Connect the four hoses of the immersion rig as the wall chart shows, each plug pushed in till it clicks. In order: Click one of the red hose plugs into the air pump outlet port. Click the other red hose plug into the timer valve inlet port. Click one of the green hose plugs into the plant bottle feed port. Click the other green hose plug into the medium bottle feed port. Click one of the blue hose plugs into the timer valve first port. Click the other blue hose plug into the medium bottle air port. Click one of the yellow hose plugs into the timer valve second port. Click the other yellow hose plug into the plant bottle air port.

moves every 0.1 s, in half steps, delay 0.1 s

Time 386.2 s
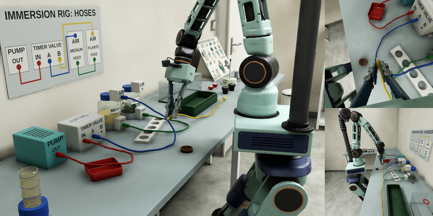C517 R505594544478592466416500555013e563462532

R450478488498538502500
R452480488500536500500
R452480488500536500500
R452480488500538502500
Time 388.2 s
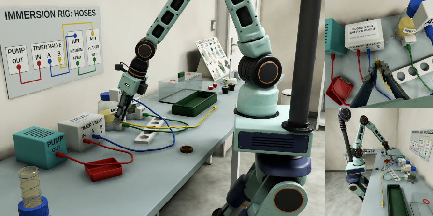C517 R458598537463591516539500592013e543467514

R463548511
R472544514500504502500
R479536513
R487524508
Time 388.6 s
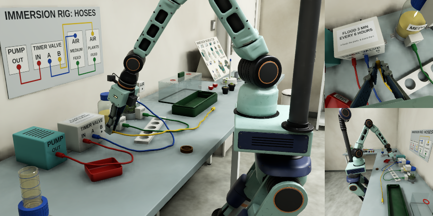C517 R451608539464591519547500588013e530475509

hold
hold
hold
hold
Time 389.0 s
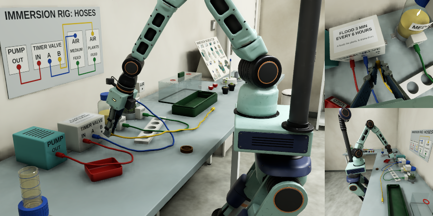C517 R450610540464591519547500588013e526477510

R499500508
R498500516
R494502515
R491502511
R491500507
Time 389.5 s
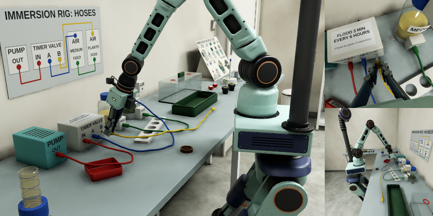C517 R449610542464591519547500588013e526477512

R491500507
R489500507
R487500506500500502500
R489500505
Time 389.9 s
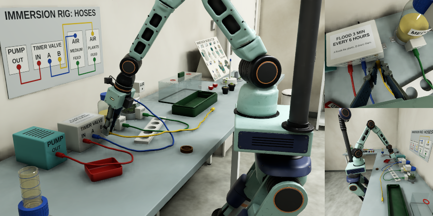C517 R447610544464591519547500588013e525478514

hold
hold
R479498511502502504500
R466496516
R460494521503500506500
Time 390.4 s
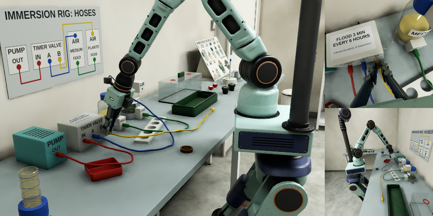C517 R446610544464591519547500588013e524478513

R455492524503500510500
R455492524504500512500
R458492521
R475492513503500510500
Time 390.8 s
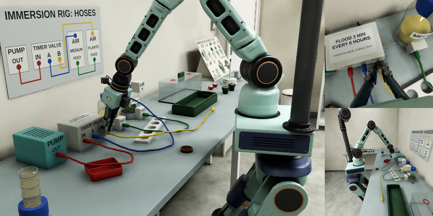C517 R445610545466592519547499588013e522479515

R489494505501500508500
R498496502501500504500
R506498497500502502500
R508498497
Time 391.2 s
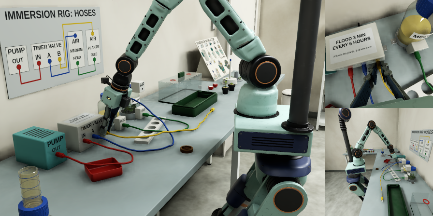C517 R445610545465592518547500588013e523479515

R508498497500500500500
hold
hold
R508498497500500500513
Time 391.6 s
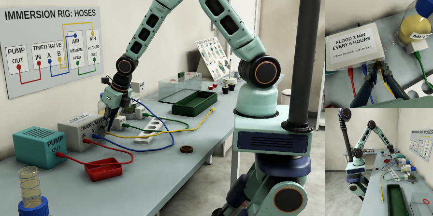C517 R445611545465592519547500588013e523479515

hold
hold
hold
R500496498
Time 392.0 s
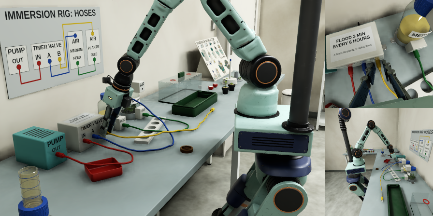C517 R446610545465592519547500588026e524478515

R507480495
R517458492
R530438494500504500500
R540426501500506500500
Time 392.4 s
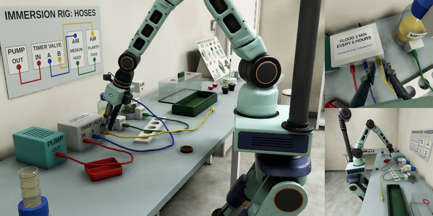C517 R447606543465592519547500588026e528475514

R552424513500512500500
R564426526498516498500
R569430535498520498500
R570434543500522500500
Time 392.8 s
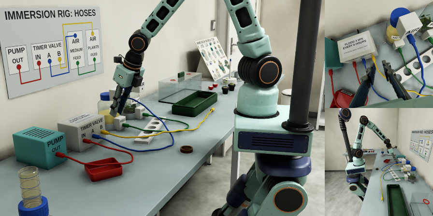C517 R458589546466592521554501584026e545466514

R573446551500526500500
R576460559500530498500
R579474566500532498500
R578486571500532500500
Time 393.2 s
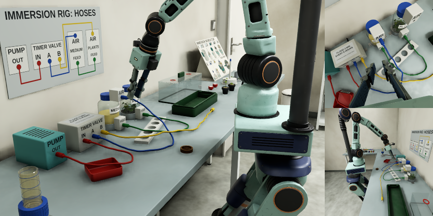C517 R472578555469592525567502574026e564461520

R576494575500534500500
R574500575500534500500
R574506575500534500500
R572506575500534500500
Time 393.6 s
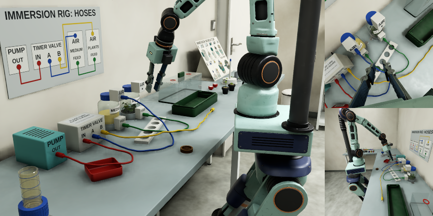C517 R491575573477592532584503553026e575460527

R572506575500534500500
R574506577500536500500
R574508577500536502500
R572508575500534502500
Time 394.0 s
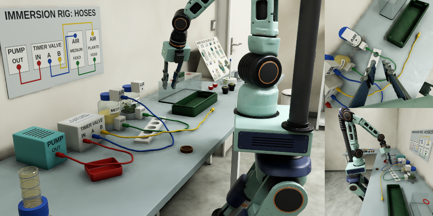C517 R507577589485592536595504530026e579460528

R572512573500532500500
R574518573502532500500
R573524569502530500500
R573530567502530500500
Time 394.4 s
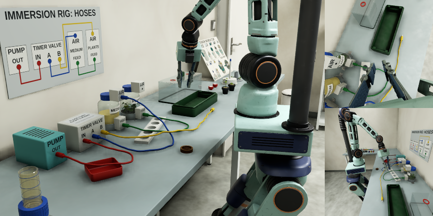C517 R523579606493592538600506505026e575460528

R573536565502528500500
R573544563502526500500
R574552559502524502500
R569558552500522502500
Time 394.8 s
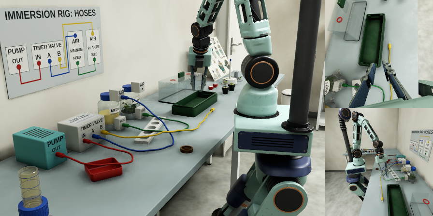C517 R539587620501592539599506484026e558463531

R566558546500520500500
R560552543502518500500
R547538532502514500500
R531524520500510500500
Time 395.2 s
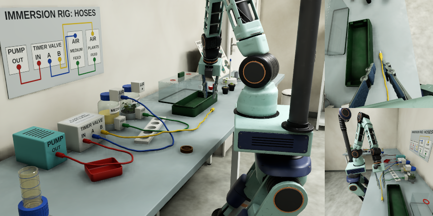C517 R553600630506592539595507469026e551468547

R513512510
hold
hold
hold
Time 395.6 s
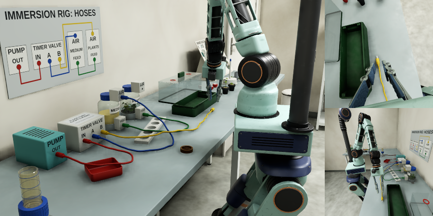C517 R557603633508592538593507465026e550470552

R499514506500502500500
R498530514500504500500
R497542521500504500500
R496544519500504500500
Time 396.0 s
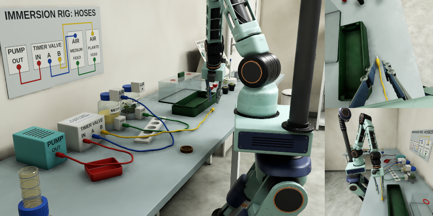C517 R557606635509592538593507463026e549472555

R495540511502504500500
R497532504
R498524502
R500520502
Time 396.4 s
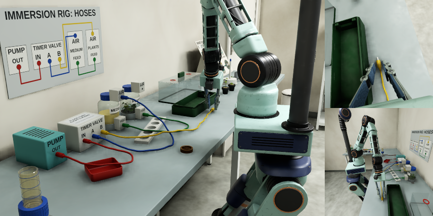C517 R556615637510592539592507461026e545477563

hold
hold
R500502500500500502474
hold
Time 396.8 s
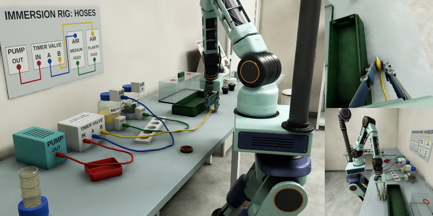C517 R556618638510592539592507461026e545478565

hold
hold
hold
hold
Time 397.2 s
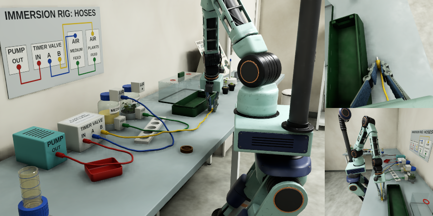C517 R556618638509592539592507461014e546478565

R500496500
R500478500
R498454496500498500500
R493428489498488498500
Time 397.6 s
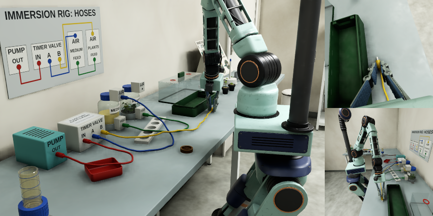C517 R556616638509592539592508461013e546477564

R485412480498478498500
R477414475500470498500
R470422472500466498500
R464436470500464498500
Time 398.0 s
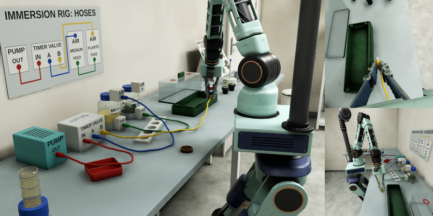C517 R553599634504592540597507475013e553468549

R460452471500464498500
R456462473500464498500
R454468472500464498500
R452474472500462498500
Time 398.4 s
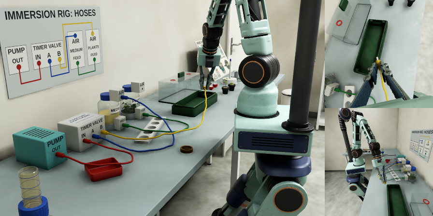C517 R544587628494592540600505502013e564462537

R450478472500462498500
R450480472500464498500
R452480472500464498500
R452480472500464500500
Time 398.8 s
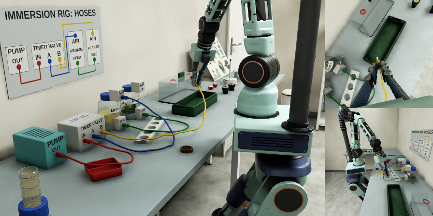C517 R534582621485592537595503530013e570461533

R450478472500464500500
R450478472500464498500
R448480470500464498500
R448482470500464500500
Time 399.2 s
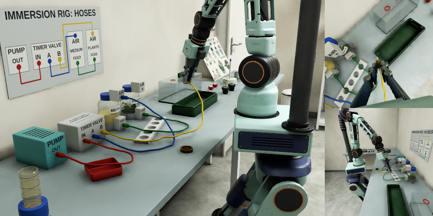C517 R523577615477592532583502555013e572460530

R446484471502464500500
R438492472502462500500
R428500471500464500500
R418518472500468500500
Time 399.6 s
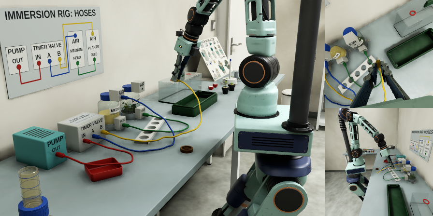C517 R513574609470592526568501573013e572460529

R412532477502474500500
R418538490502482500500
R432534503500490502500
R451526510500496502500
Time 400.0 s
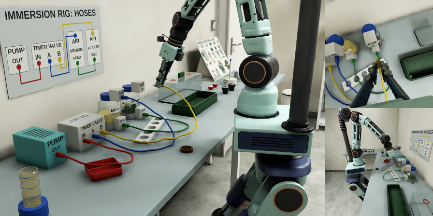C517 R493580604466592519549499587013e561463535

R468518514
R483508508
hold
hold
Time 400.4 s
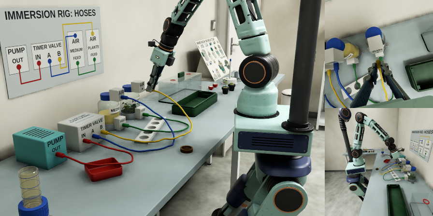C517 R485584606465592519547500588013e553465539

hold
R499500508
R496500515
R492500515
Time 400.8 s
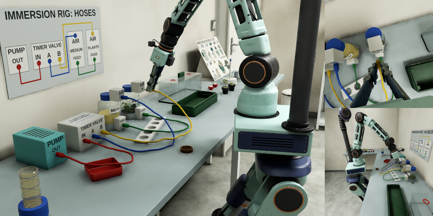C517 R485584607465592519547500588013e553465540

R491500511
R491500509
R491500507
R489500505
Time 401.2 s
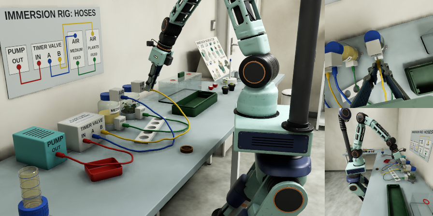C517 R483584609465592519547500588013e551466541

R487500506
hold
hold
R493500505
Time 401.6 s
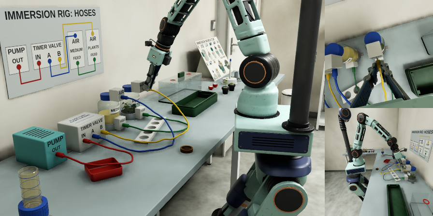C517 R481584610466592518547500588013e550467542

hold
R491500505
R479498511502500504500
R468496518503500508500
R462496521505500507500
R457494524507500509500
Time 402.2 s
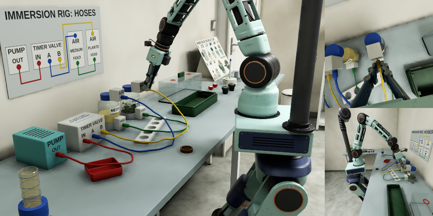C517 R480584610465592517547501588013e549468543

R460494521
hold
R477496513505500507500
R489498507504500503500
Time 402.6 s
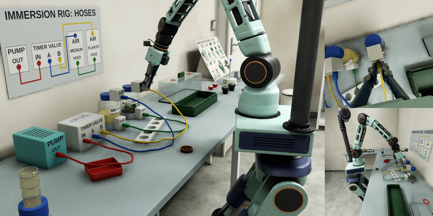C517 R479584611465592518547501588013e547468544

R500498500502500502500
R508500497500500500500
R508500497
hold
